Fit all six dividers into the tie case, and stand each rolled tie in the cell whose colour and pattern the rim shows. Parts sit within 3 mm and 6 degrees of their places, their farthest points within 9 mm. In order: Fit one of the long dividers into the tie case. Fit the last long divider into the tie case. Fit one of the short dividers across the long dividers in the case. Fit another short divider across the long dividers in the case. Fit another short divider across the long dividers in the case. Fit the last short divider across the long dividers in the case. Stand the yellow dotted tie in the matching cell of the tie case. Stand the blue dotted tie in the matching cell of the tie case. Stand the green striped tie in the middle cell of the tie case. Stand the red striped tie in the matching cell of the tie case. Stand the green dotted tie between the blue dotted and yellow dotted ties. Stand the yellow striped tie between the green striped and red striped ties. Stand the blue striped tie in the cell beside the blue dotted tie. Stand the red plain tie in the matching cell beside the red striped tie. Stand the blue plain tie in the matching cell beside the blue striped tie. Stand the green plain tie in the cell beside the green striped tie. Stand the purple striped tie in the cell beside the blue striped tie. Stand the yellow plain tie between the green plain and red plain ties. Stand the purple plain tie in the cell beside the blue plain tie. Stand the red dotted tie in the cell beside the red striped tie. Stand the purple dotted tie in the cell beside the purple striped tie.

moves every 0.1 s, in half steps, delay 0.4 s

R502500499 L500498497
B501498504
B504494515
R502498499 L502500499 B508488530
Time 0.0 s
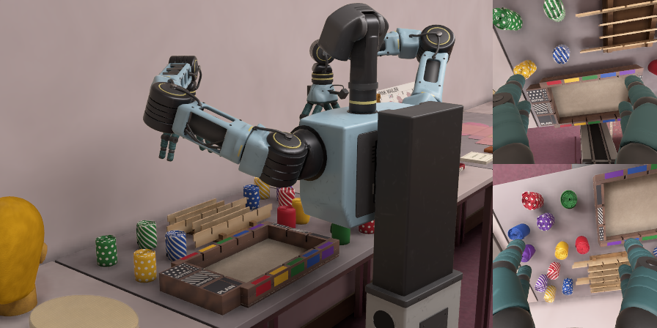C515 R551601711500600500424500435112t519434631i519566631m481566631r481434631e628543708 L458607684500600500576500565112t519566631i519434631m481434631r481566631e456564608

B512483544
B515478556
B518475565
R502500499 B520472571
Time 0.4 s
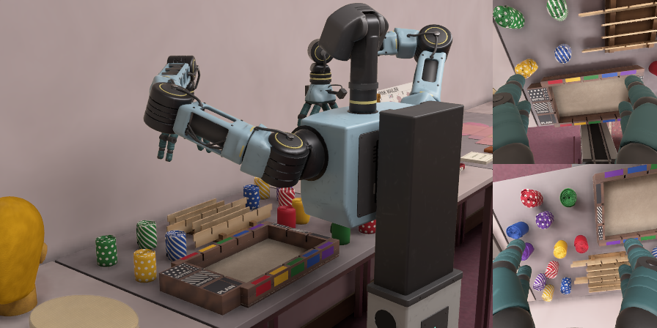C515 R549600712500600500426500433112t519434631i519566631m481566631r481434631e626543711 L456607681500600500574500567112t519566631i519434631m481434631r481566631e457564607

B521471574
B521471575
B520473571
B517476564
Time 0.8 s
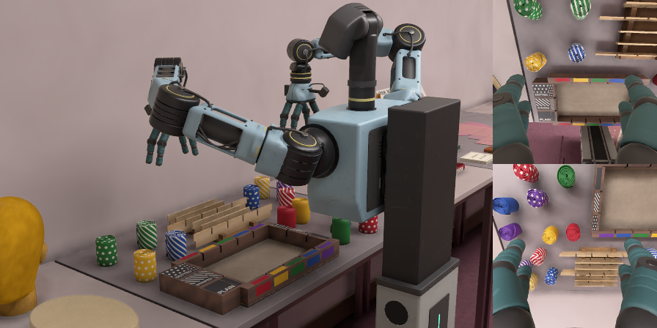C515 R534600718500600500439500421112t519434631i519566631m481566631r481434631e612543728 L448607673500600500561500579112t519566631i519434631m481434631r481566631e461565600

B514479554
B511483543
B508489529
L503498498 B504495514
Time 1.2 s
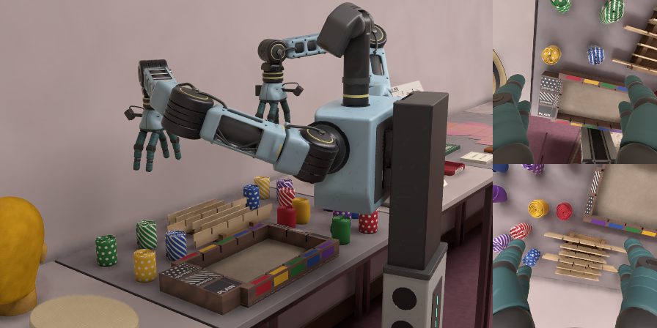C515 R515601722500600500457500410112t519434631i519566631m481566631r481434631e589543748 L441608660500600500543500590112t519566631i519434631m481434631r481566631e469565590

hold
hold
hold
hold
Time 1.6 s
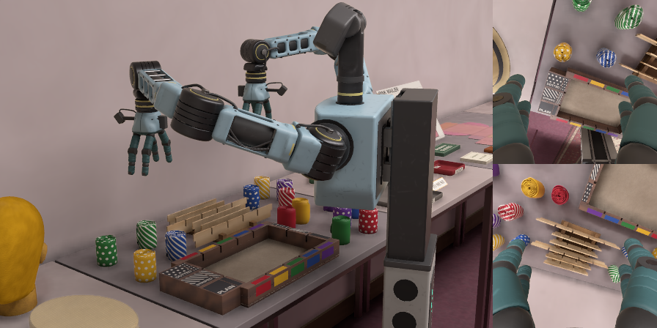C515 R505601722500600500467500405112t519434631i519566631m481566631r481434631e573543758 L438607652500600500533500595112t519566631i519434631m481434631r481566631e474564585

hold
hold
hold
hold
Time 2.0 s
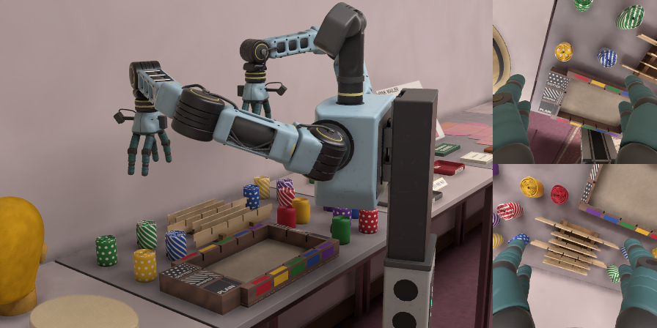C515 R505600722500600500467500405112t519434631i519566631m481566631r481434631e572543758 L438607651500600500533500595112t519566631i519434631m481434631r481566631e474564585

hold
R502498503
R503496513501502502500
R504494532501504504500e522506506
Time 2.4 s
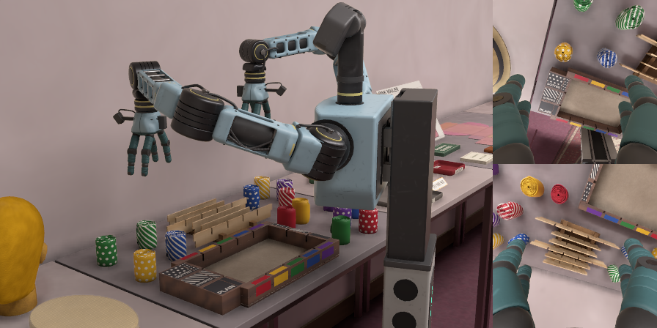C515 R505601722500600500467500405112t519434631i519566631m481566631r481434631e572543758 L438607652500600500533500595112t519566631i519434631m481434631r481566631e474564585

R509492554500508507500e539510511
R514490575500510510500e555518516
R523490593499510511500e567528519
R530494605495510514500e578540523
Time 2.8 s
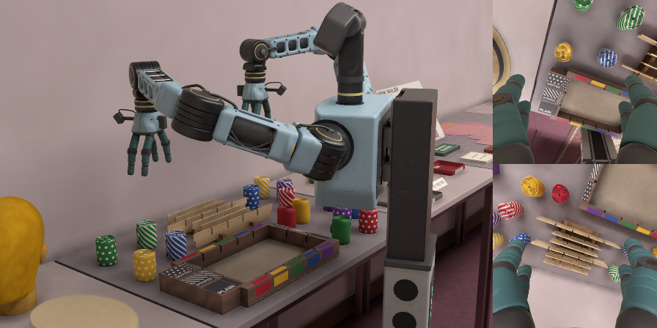C515 R505600723500600500467500406112t519434631i519566631m481566631r481434631e573543759 L438607651500600500533500595112t519566631i519434631m481434631r481566631e474564585

R537504610493508513500e582554525
R542516607488504514500e579570527
R542532594485496514500e572588531
R536550576483488513500e557602532
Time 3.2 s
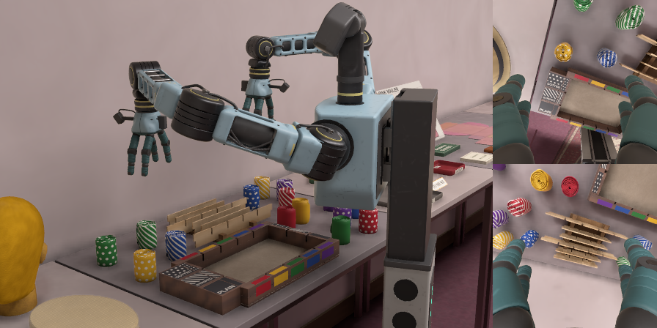C515 R507599735494600499462497407112t519434631i519566631m481566631r481434631e581546761 L438607651500600500533500595112t519566631i519434631m481434631r481566631e474564585

R525566552483478513500e537612532
R508578524481466512500e510616533
R488584494483454511500e486616534
R470584465487444510500e456610534
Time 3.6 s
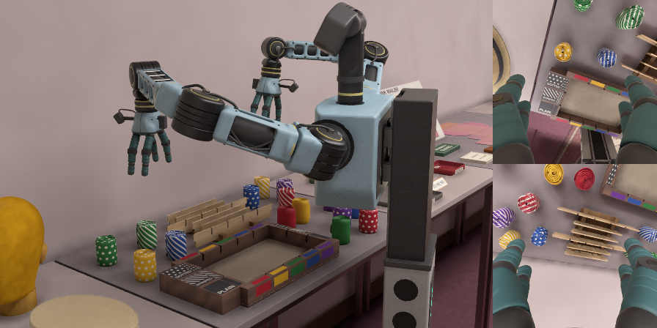C515 R513602752486599491461486409112t519434631i519566631m481566631r481434631e594558766 L438607652500600500533500595112t519566631i519434631m481434631r481566631e474565585

R456578440495434509500e429604529
R447568422502426509500e407598526
R444556414509422508500e393574519
R446546410516420505500e389534513
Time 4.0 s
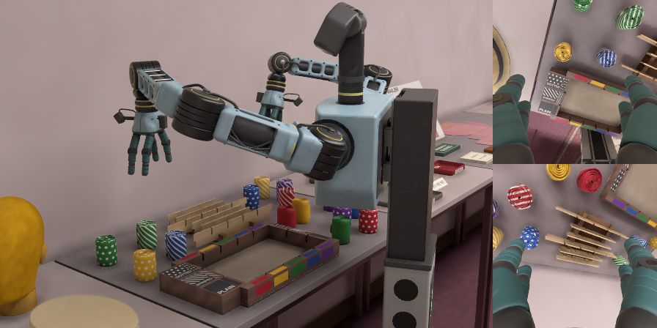C515 R514614757482596477481474406112t519434631i519566631m481566631r481434631e599576771 L438607652500600500533500595112t519566631i519434631m481434631r481566631e474564585

R451534417524422505500e391502506
R460526428530426502500e396480499
R468520442531434501500e408472495
R475514454531442501500e419466489 Le500498503
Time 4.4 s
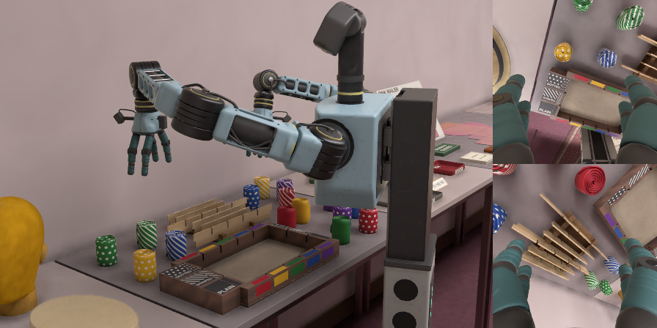C515 R505626745488595471521474406112t519434631i519566631m481566631r481434631e587592775 L438607652500600500533500595112t519566631i519434631m481434631r481566631e474564585

R480510467530450500500e433464488
R487506480527460499500e449466489
R491504489523470500500e461470489
R495502494516482501500
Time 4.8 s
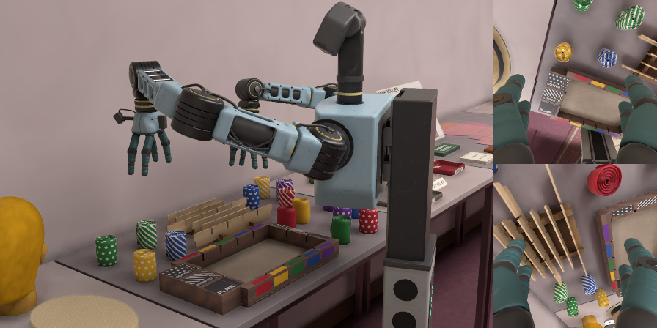C515 R498630734497599483558488419112t519434631i519566631m481566631r481434631e569591776 L438607652500600500533500595112t519566631i519434631m481434631r481566631e474564585

hold
R500498497503496500500
R502498499
hold
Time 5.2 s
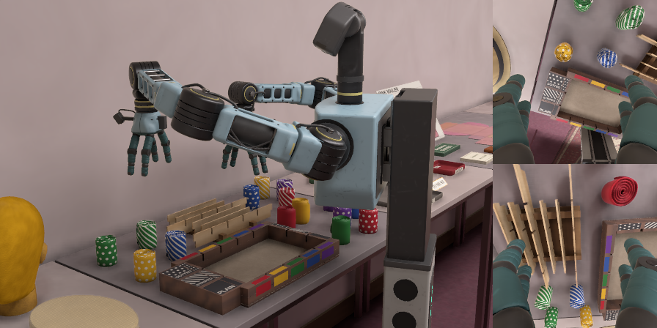C515 R496632731500600498574498433112t519434631i519566631m481566631r481434631e560585774 L438608651500600500533500595112t519566631i519434631m481434631r481566631e475564585

hold
hold
hold
R503498498
hold
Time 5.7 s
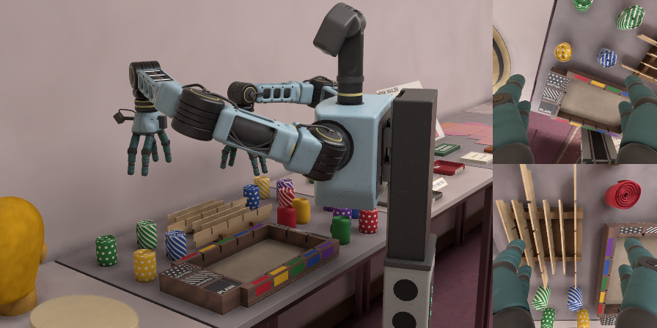C515 R495632731500600500576500435112t519434631i519566631m481566631r481434631e559584773 L438607652500600500533500595112t519566631i519434631m481434631r481566631e475564585

hold
R503498498
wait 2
R502530499t500509500i500491500m500491500r500509500
R502564499t500512500i500488500m500488500r500512500
R502600499t500511500i500489500m500489500r500511500
R503618498t500511499i500490499m500490499r500510499
R503614498t500511500i500489500m500489500r500511500
R503600498t500511500i500489500m500489500r500511500
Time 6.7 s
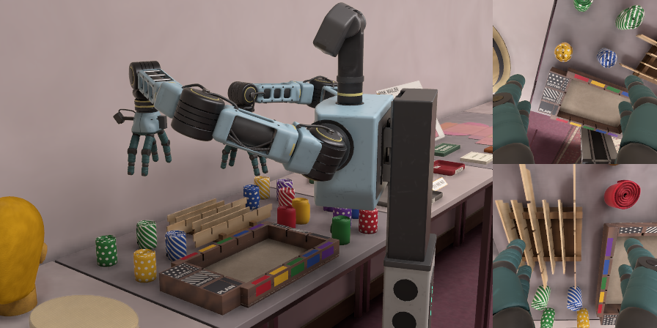C515 R496632731500600500576500435112t519436631i519565631m481565631r481435631e559584774 L438607652500600500533500595112t519566631i519434631m481434631r481566631e475564585

R503566498t500512500i500488500m500488500r500512500
R503534498501500502500t500512500i500489500m500489500r500511500
Rt500512500i500489500m500489500r500511500
Rt500512500i500488500m500488500r500512500
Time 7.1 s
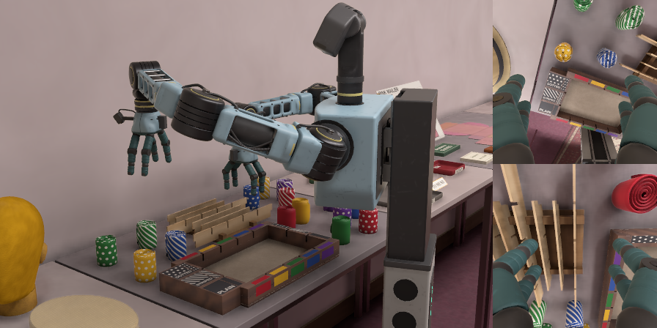C515 R495649731500600500576500435083t519451631i519551631m481551631r481449631e559590774 L438607652500600500533500595112t519566631i519434631m481434631r481566631e475564585

Rt500512500i500488500m500488500r500512500
Rt500508500i500488500m500488500r500512500
Rt500505500i500493500m500493500r500507500
Rt500504500i500494500m500494500r500506500
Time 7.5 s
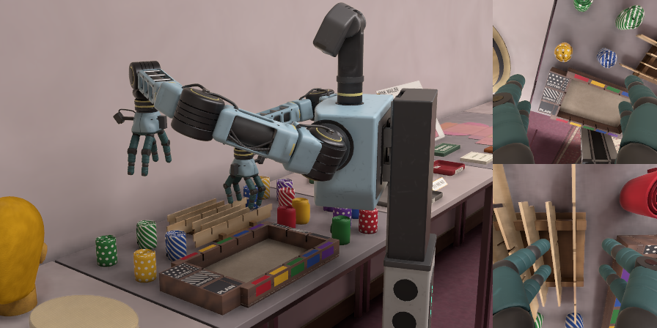C515 R496658730500600500576500435057t519465631i519538631m481538631r481462631e558593773 L438607652500600500533500595112t519566631i519434631m481434631r481566631e475564585

Rt500504499i500494499m500494499r500506499
R499502496t500505500
R482520476t500505500i500494500m500494500r500506500e462504486
R464542457t500504500i500495500m500495500r500505500e436512476
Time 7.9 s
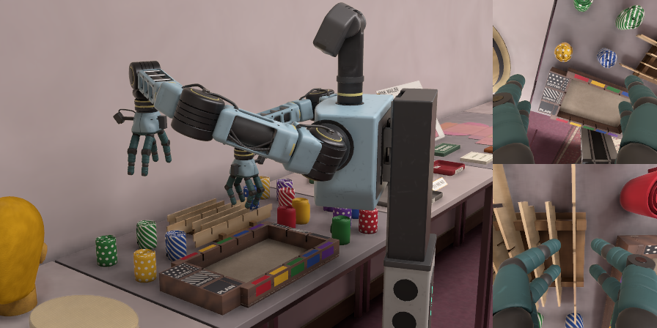C515 R496658730500600500576500435033t519476631i519525632m481525632r481475632e558593773 L438607652500600500533500595112t519566631i519434631m481434631r481566631e475564585

R458558449t500505500i500496500m500496500r500504500
R465564454500502500500t500505500i500495500m500495500r500505500
R478550471t500505500i500495500m500495500r500505500
R492532486t500505500i500495500m500495500r500505500
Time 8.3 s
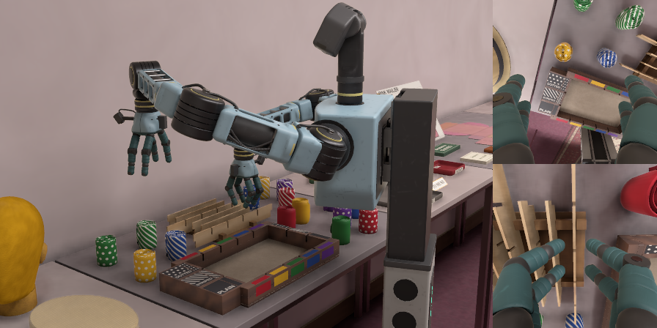C515 R495659730500600500576500435022t519482631i519520631m481520631r481480631e557593773 L438607652500600500533500595112t519566631i519434631m481434631r481566631e475564585

Rt500505500i500495500m500495500r500505500
Rt500505500i500495500m500495500r500505500
Rt500505500i500495500m500495500r500505500
Rt500501500i500495500m500495500r500505500
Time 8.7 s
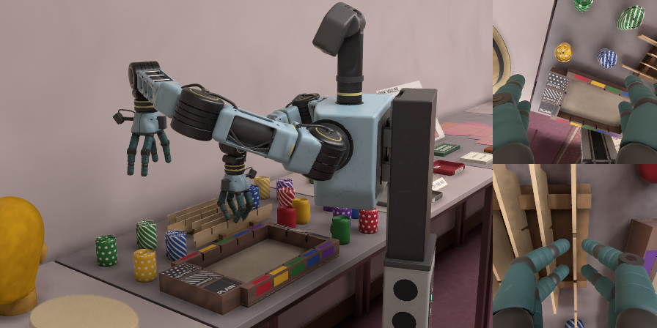C515 R489668723501600500576500435011t519487631i519515631m481515631r481485631e547597769 L438608651500600500533500595112t519566631i519434631m481434631r481566631e475564585

Ri500500499m500501500r500505500
R502496499t500505497i500494497m500494497r500505497
R502472499t500511495i500486493m500486493r500513493
R502442496t500515492i500478488m500477487r500520488
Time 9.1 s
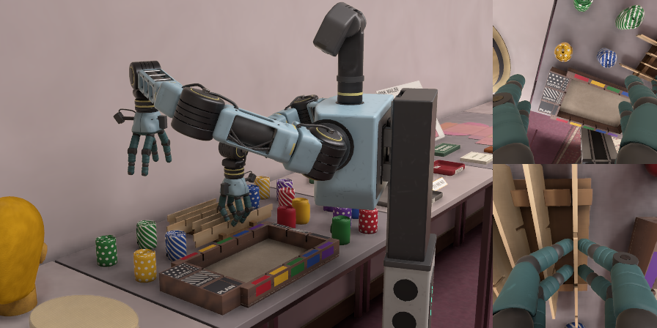C515 R489670722500600500576500435002t519492631i519510631m481510631r481491631e547597769 L438607652500600500533500595112t519566631i519434631m481434631r481566631e475564585

R509408478t500515493i500477488m500477488
R516392455502500499500
R530406414
R541434380503498498500r500520489e436472466
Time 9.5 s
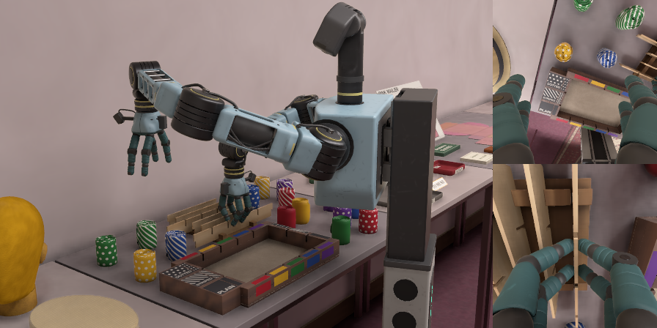C515 R488669722500600500576500435000t519493631i519509631m481509631r481493631e547597769 L438607652500600500533500595112t519566631i519434631m481434631r481566631e475564585

R551466353502498496500e417484448
R555484342504498495500
R557494338
R558500337502500496500
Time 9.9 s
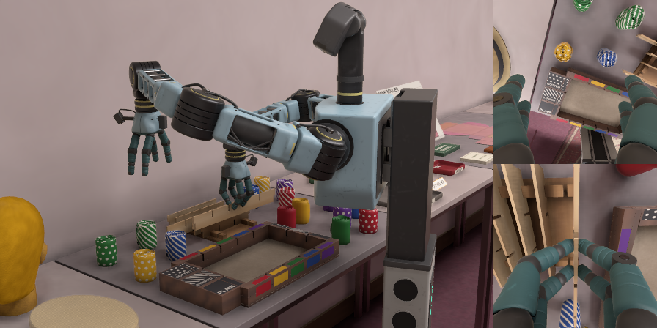C515 R490654716500600500576500435000t519494631i519508631m481508631r481493630e545592769 L438607652500600500533500595112t519566631i519434631m481434631r481566631e475564585

R558502339
R558504342500500497500
R553510353500498497500
R547518371
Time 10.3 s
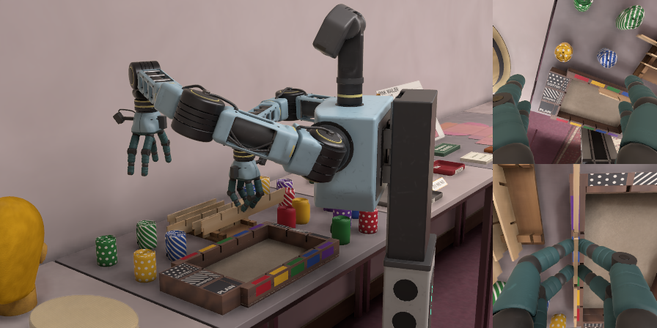C515 R498650692502600503576501435000t519494631i519508631m481508631r481493630e531590759 L438607651500600500533500595112t519566631i519434631m481434631r481566631e475565585

R537530401502500499500
R528538431
R518532461
R510520480
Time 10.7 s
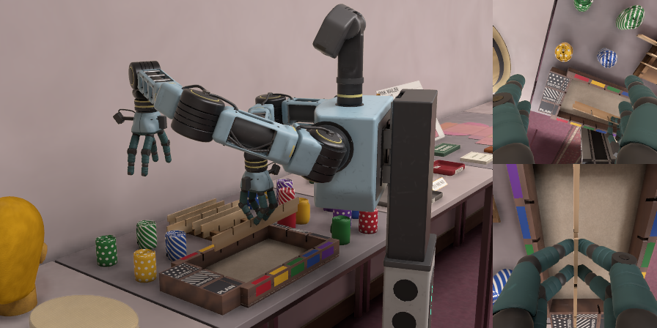C515 R506650667503600504576500435000t519494631i519508631m481508631r481493630e516591740 L438607651500600500533500595112t519566631i519434631m481434631r481566631e475565585

R505508494
hold
hold
hold
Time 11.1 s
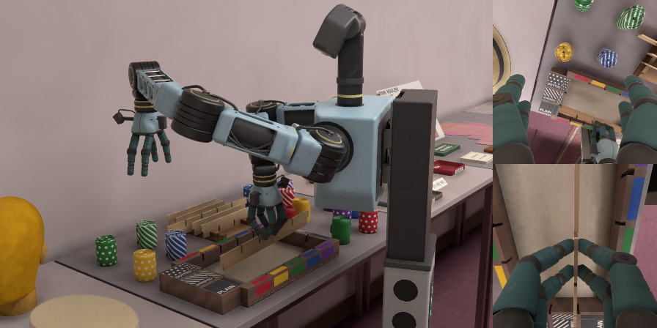C515 R511655654504600506576501435000t519494630i519509631m481508631r481493630e511594726 L438607651500600500533500595112t519566631i519434631m481434631r481566631e475565585

hold
hold
R502500503
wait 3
R501496502496498498500
R501498502494496495500
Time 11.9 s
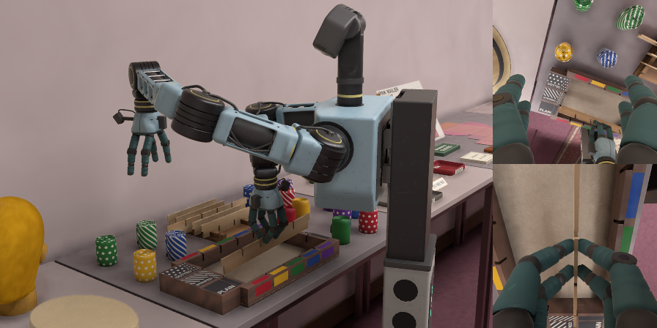C515 R511657653504600505576500435000t519494630i519509631m481508631r481493630e510595726 L438607651500600500533500595112t519566631i519434631m481434631r481566631e475565585

R502512503
R502528503498496497500
R502538503500498497500
R503538500
R500534497500500500500
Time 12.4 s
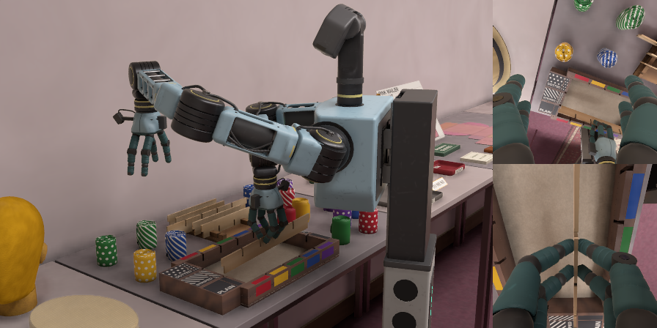C515 R511656653505600504577499436000t519494630i519509631m481508631r481493630e511595727 L438607651500600500533500595112t519566631i519434631m481434631r481566631e475565585

R499526496497500502500
R499522496494500505500
R502522499492500506500
R502524499492500506500
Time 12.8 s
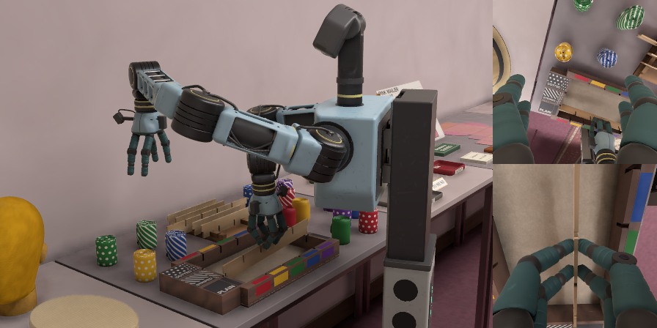C515 R511662653507600503578496437000t519494630i519509631m481508631r481493630e511598727 L438607651500600500533500595112t519566631i519434631m481434631r481566631e475565585

R499526498495500506500
R499528498
R500528497497500502500
R500522497
